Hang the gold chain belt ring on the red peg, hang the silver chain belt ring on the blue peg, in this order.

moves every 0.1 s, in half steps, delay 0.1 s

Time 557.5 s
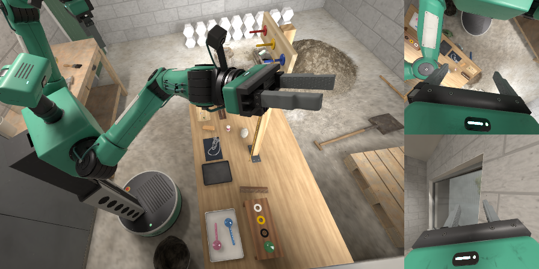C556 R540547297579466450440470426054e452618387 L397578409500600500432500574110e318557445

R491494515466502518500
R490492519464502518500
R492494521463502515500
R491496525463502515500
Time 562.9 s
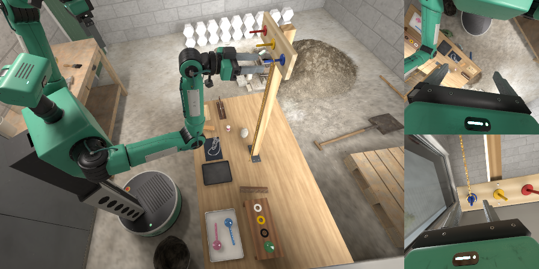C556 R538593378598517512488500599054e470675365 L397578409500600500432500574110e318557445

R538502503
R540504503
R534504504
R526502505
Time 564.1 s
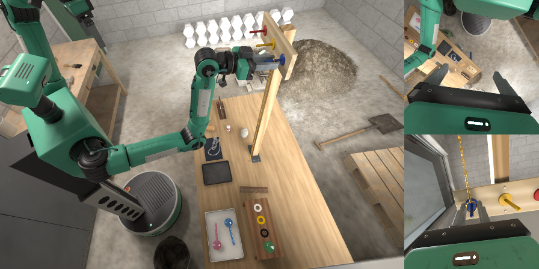C556 R549595379598517513487500599027e471674364 L397578409500600500432500574110e318557445

hold
R486490499
R476482498e502492498
R460482495
R449488492
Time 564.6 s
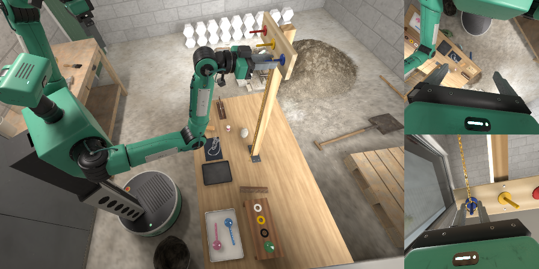C556 R547593379598517513487500599027e471673363 L397578409500600500432500574110e318557445

R440492497500498500500
R440492503
R447494521
R456494539
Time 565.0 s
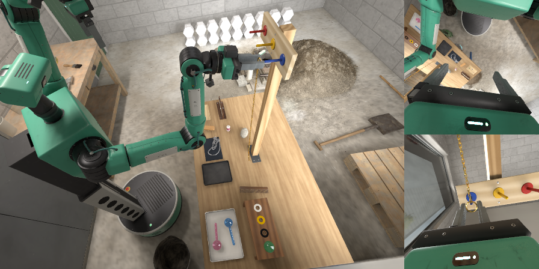C556 R537592378598517514486500599027e470673365 L397578409500600500432500574110e318557445

R470496553
R480496563
R486498564
R488498565
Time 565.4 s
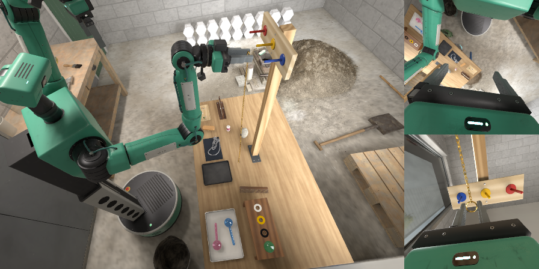C556 R530592390597518514486500599027e467673372 L397578409500600500432500574110e318557445

R486498564
R486496564
R486496564
R488496565
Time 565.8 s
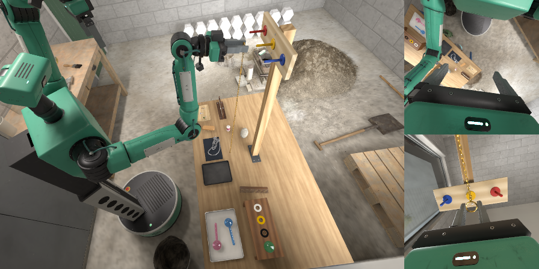C556 R529592404597518514486500599027e463671379 L397578409500600500432500574110e318557445

R488498565
R488498563
R498498555
R508498544
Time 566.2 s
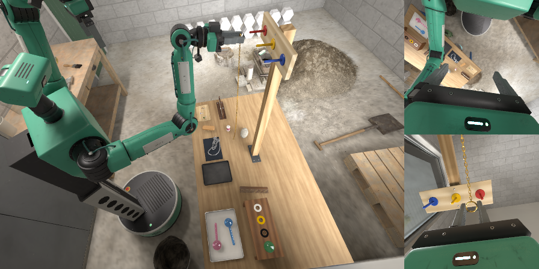C556 R527592417597518514486500599027e460669384 L397578409500600500432500574110e318557445

R516498525
R517498509
R512498500
R502498498
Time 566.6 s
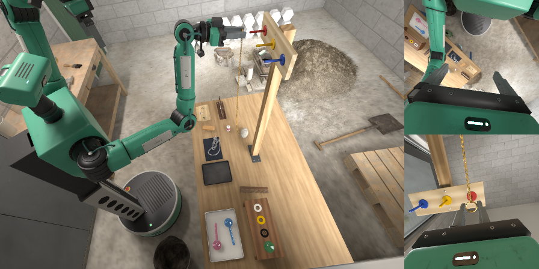C556 R530592422597518514486500599027e459668385 L397578409500600500432500574110e318557445

hold
hold
hold
hold
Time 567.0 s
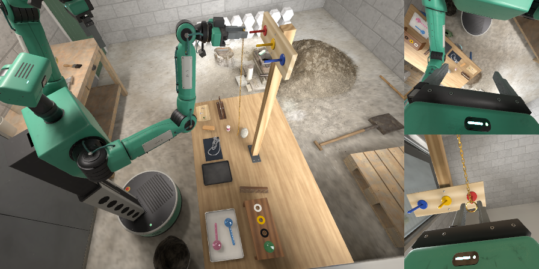C556 R531592422597518514486500599027e459668385 L397578409500600500432500574110e318557445

hold
hold
hold
hold
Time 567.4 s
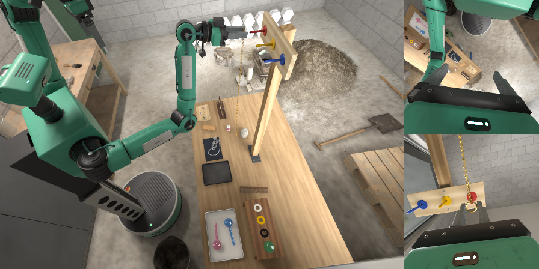C556 R531592422597518514486500599027e459668385 L397578409500600500432500574110e318557445

hold
hold
hold
hold
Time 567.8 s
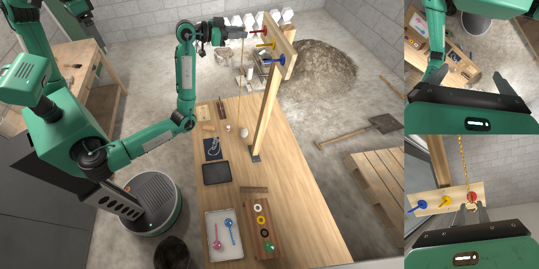C556 R531592422597518514486500599027e459668385 L397578409500600500432500574110e318557445

hold
hold
hold
hold
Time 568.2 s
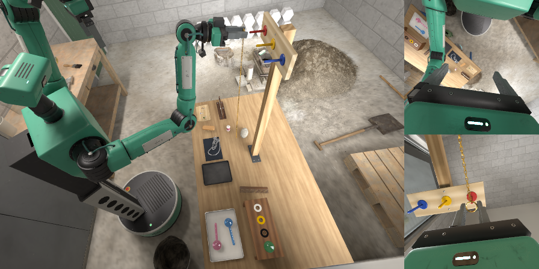C556 R531592422597518514486500599027e459668385 L397578409500600500432500574110e318557445

hold
hold
hold
hold
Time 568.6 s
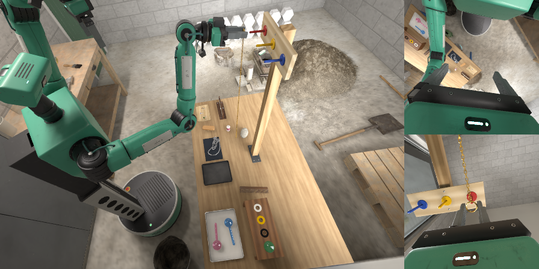C556 R531592422597518514486500599027e459668385 L397578409500600500432500574110e318557445

hold
R508502501
R522504504500502500500
R534504504
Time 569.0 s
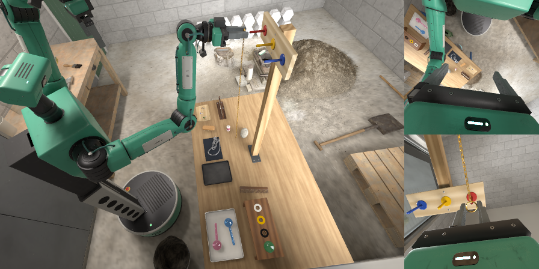C556 R533593423597518513486500599027e460667384 L397578409500600500432500574110e318557445

R540502505
R544502504
R540502503
R526504501
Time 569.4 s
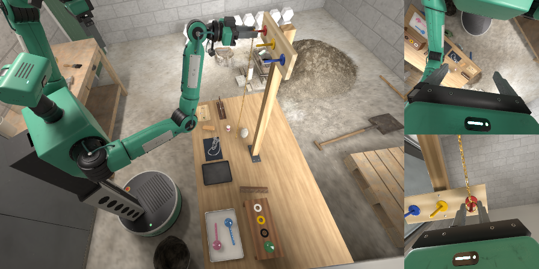C556 R543594424598518513487500599027e461665383 L397578409500600500432500574110e318557445

R512508500
R504508501
R500502502500500498517 L496498499
R498502502500500500500
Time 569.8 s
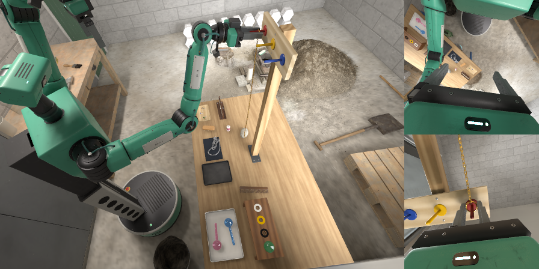C556 R545595424598517513487500599027e462666382 L397578409500600500432500574110e318557445

hold
hold
hold
R496498499
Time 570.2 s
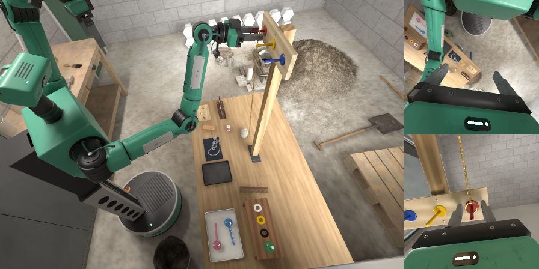C556 R545596424598517513487500599044e462666382 L397578409500600500432500574110e318557445

hold
hold
hold
hold
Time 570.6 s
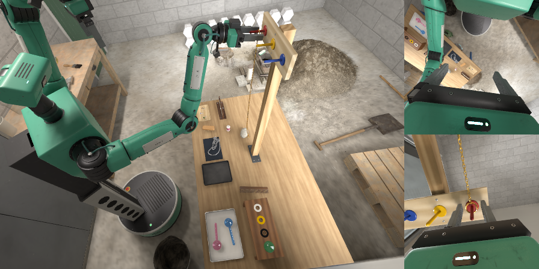C556 R545595424598518513487500599044e462666382 L397578409500600500432500574110e318557445

hold
hold
hold
R496498497
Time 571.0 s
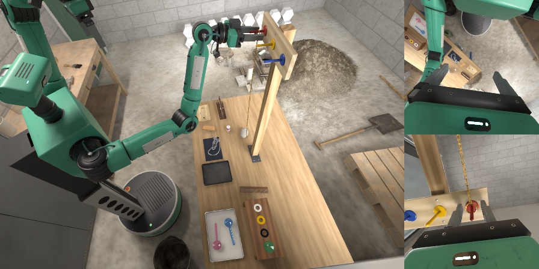C556 R545596424598518513487500599044e462666382 L397578409500600500432500574110e318557445

hold
hold
hold
hold
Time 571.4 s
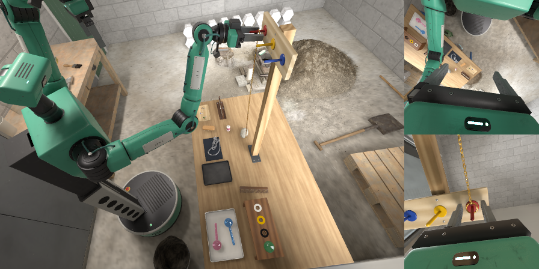C556 R545596424598518513487500599044e462666382 L397578409500600500432500574110e318557445

hold
hold
hold
hold
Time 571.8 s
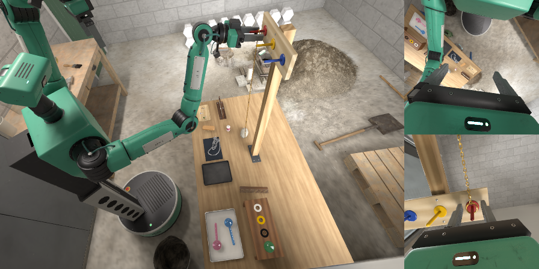C556 R545596424598518513487500599044e462666382 L397578409500600500432500574110e318557445

hold
hold
hold
hold
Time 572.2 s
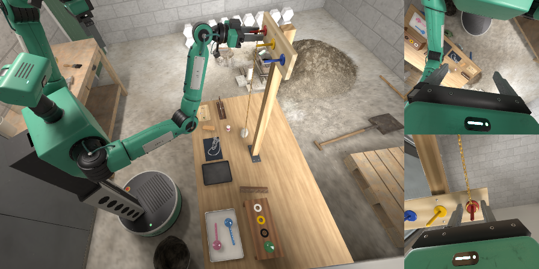C556 R545596424598518513487500599044e462666382 L397578409500600500432500574110e318557445

hold
hold
R478496498
R454496495e496514501
R424500492500498500500
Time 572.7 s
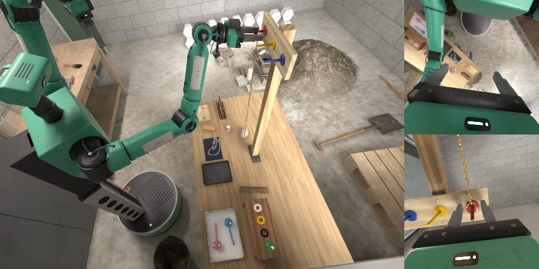C556 R543596424598517513487500599044e461668382 L397578409500600500432500574110e318557445

R408510493499496504500
R409536509496486511500
R422568524493478517500
R445588534490472521500
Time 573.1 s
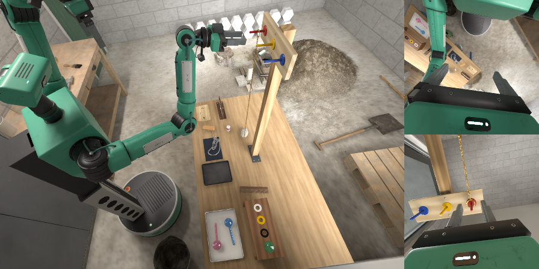C556 R525601424595522520480501598044e456676385 L397578409500600500432500574110e318557445

R464594538489470524500
R474594540489470526500
R474594540489470524500
R472594540489470524500
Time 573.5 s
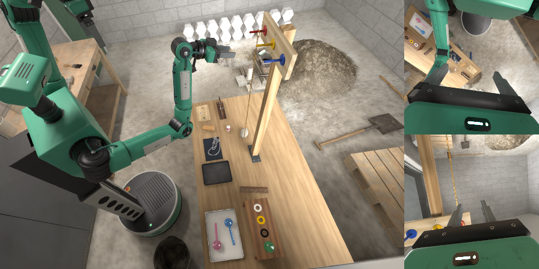C556 R518621433584540536459503591044e451686386 L397578409500600500432500574110e318557445

R472592540490470522500
R475592538488468522500
R475592536486468522500
R475590536484468519500
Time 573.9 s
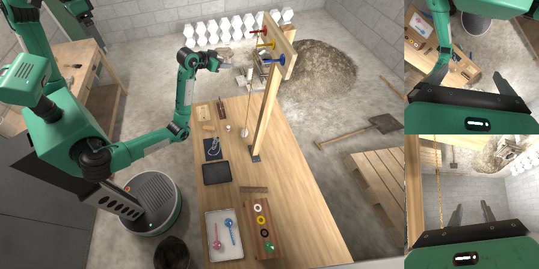C556 R513640441567555550439502580044e446694386 L397578409500600500432500574110e318557445

R475588534483468517500
R473586534481468515500
R474586532479470514500
R474588528479470512500
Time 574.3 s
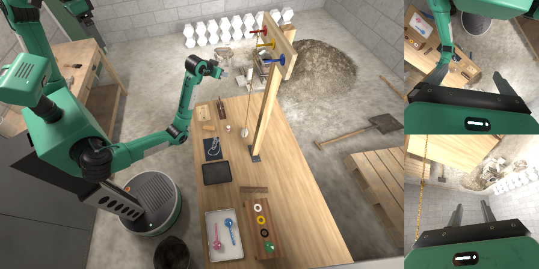C556 R508659448547569555423503563044e444699385 L397578409500600500432500574110e318557445

R475590524479468512500
R476594518479466512500
R477594512480468510500
R479596504480468506500
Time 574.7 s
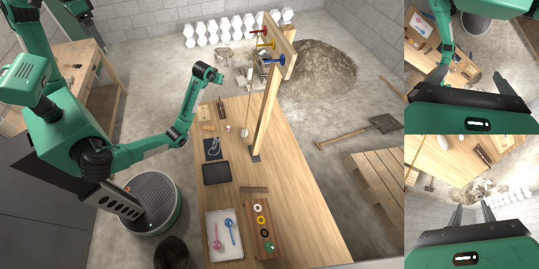C556 R504679453528580552410504543044e443704382 L397578409500600500432500574110e318557445

R480596500479466504503
R479600494479466504500
R479602490479468502503
R480602486479468502500
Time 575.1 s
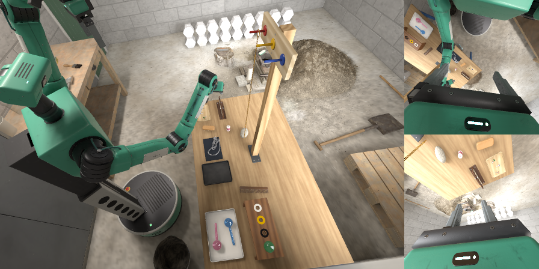C556 R500700453514588545402505520048e442711376 L397578409500600500432500574110e318557445

R483602485478466500500
R483602481478466498500
R482604478480466498500
R484604475480466498500
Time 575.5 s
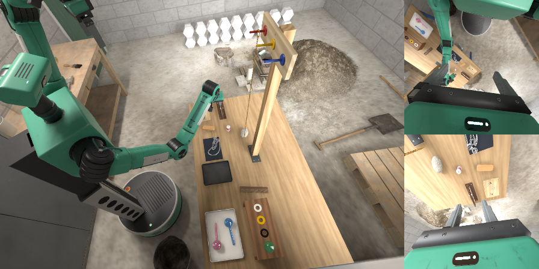C556 R496722450505594532400507494048e442717369 L397578409500600500432500574110e318557445

R486604475480466498504e494522477
R484604475480466498500
R484602475480468496500
R487604473478468496500
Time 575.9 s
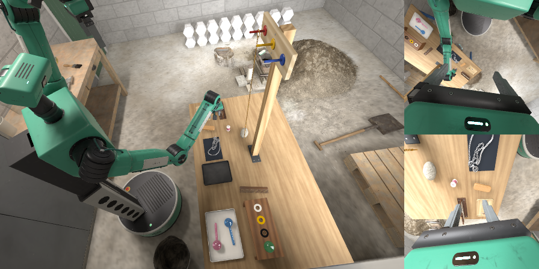C556 R494744445500598519405506469052e440721364 L397578409500600500432500574110e318557445

R486602475480468496500
R488600475482470499500
R490598478484474497503
R493590484488480498500
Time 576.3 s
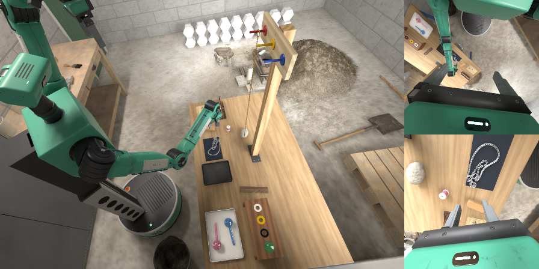C556 R491766440499600505415502448052e440723361 L397578409500600500432500574110e318557445

R494584491494488499500
R495576495498494500500
R496572497498498500503
R498558498500500498503
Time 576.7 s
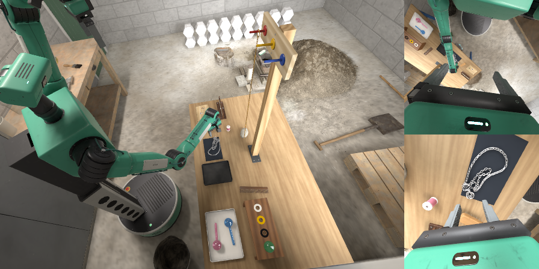C556 R491784439500600500419500441054e438724362 L397578409500600500432500574110e318557445

R498542498500500498500
R498522498
R498506500
hold
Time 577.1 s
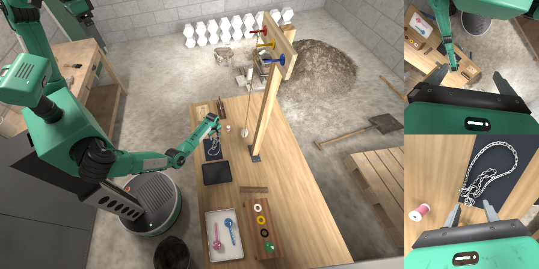C556 R491792439500600500419500441055e438724363 L397578409500600500432500574110e318557445

hold
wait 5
R500498500
hold
hold
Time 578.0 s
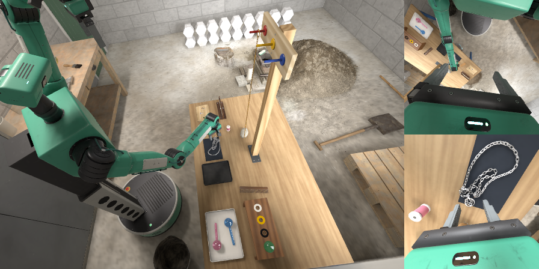C556 R491792439500600500419500441055e438724363 L397578409500600500432500574110e318557445

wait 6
R500508502500504500484
R504520503500510500481
R504524503
R502520500500504500500
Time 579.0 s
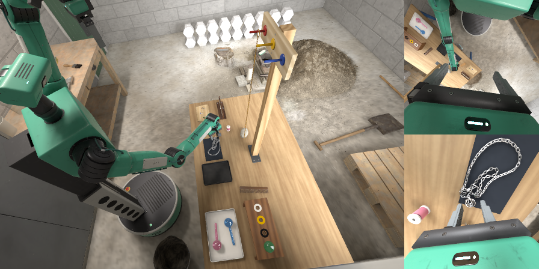C556 R491795439500600500417500444036e438723365 L397578409500600500432500574110e318557445

R498512500
hold
hold
R498498500500500500464
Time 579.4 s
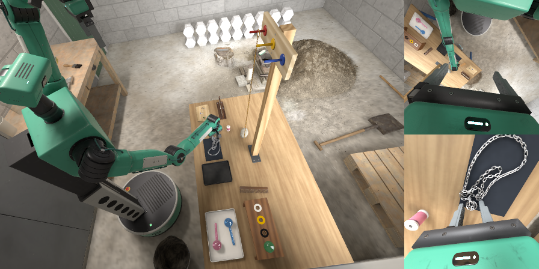C556 R492798439500600500416500445036e438722366 L397578409500600500432500574110e318557445

hold
hold
hold
hold
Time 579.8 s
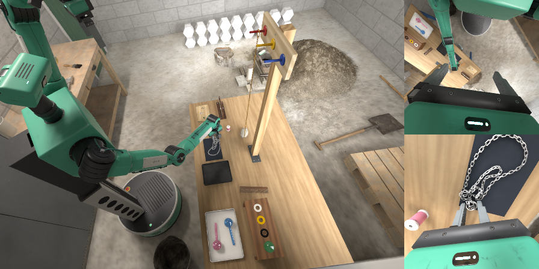C556 R492798440500600500416500445027e438722366 L397578409500600500432500574110e318557445

hold
R496484497
R496466499
R498442500
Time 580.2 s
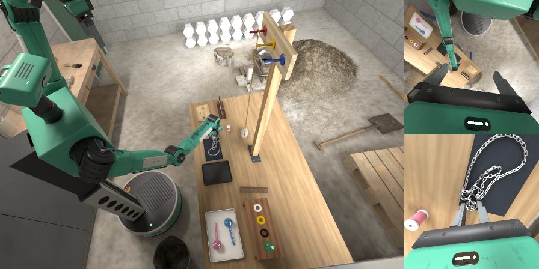C556 R491796440500600500416500445027e438723365 L397578409500600500432500574110e318557445

R498424498502502500500
R501404494504506499500
R503394493508510500500
R509392485514518501500
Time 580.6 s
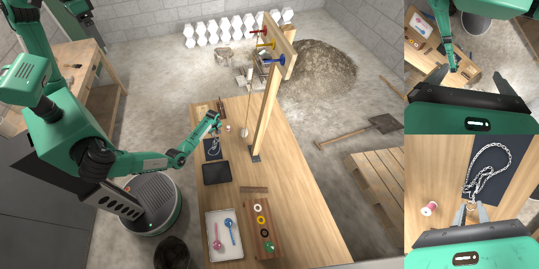C556 R492779439501600502415502447027e439725360 L397578409500600500432500574110e318557445

R514396478518526501500
R517402475522530502500e499512475
R517406475522532500500e495512481
R517410475522532500500e495510485
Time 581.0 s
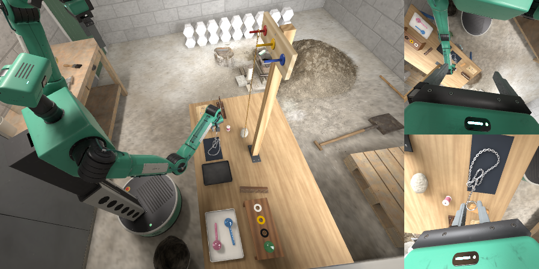C556 R495758434502599516407507465027e439728354 L397578409500600500432500574110e318557445

R519408475522532500500
R519410473524532501500
R517410473522532500500
R517410473522530500500
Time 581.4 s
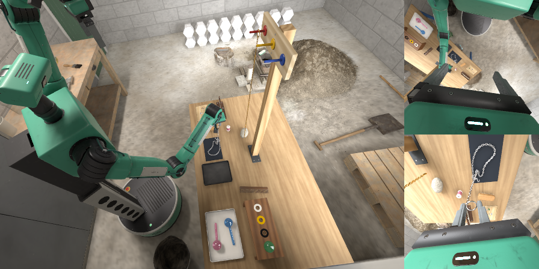C556 R500740429507595531401511489027e438729351 L397578409500600500432500574110e318557445

R519408475523530498500
R521406473523532498500
R521404473523532498500e501492514
R520404471523530496500e503490517
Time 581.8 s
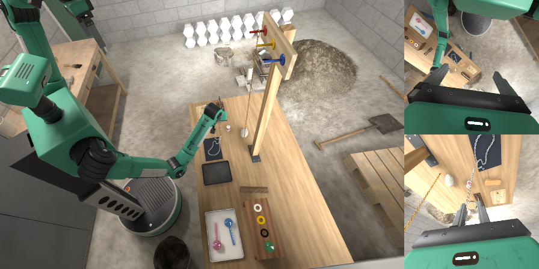C556 R504721423516588544402512514027e439728352 L397578409500600500432500574110e318557445

R520402471523530494500e505488517
R522400470523532494500
R524398470524532492500
R524396468522530490500
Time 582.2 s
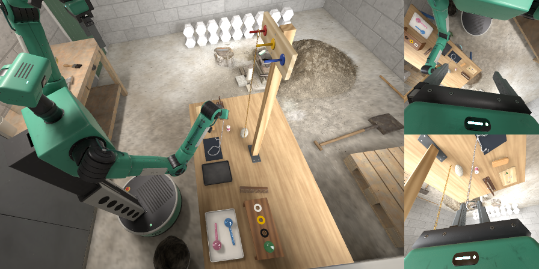C556 R509700417530579553408510537027e441725355 L397578409500600500432500574110e318557445

R525394466522530490500
R525392464523530488500
R525392464521530488500e524468523
R525388462521530486500e526464523
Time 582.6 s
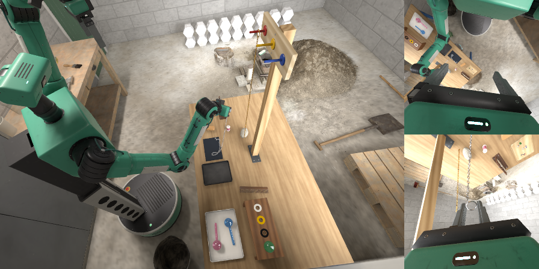C556 R515679409548567556419509558027e445720359 L397578409500600500432500574110e318557445

R524388462519530483500e529462520
R523388462518530481500e530460514
R524386460518528479500e532458512
R526386460518528479500
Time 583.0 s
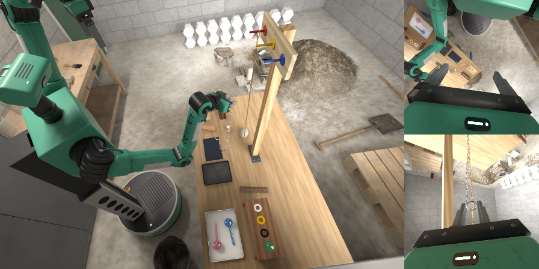C556 R521656401567553552435508575027e452711362 L397578409500600500432500574110e318557445

R524386458516528479500
R524386458515528476500
R522386457515528476500
R522386457515528476500
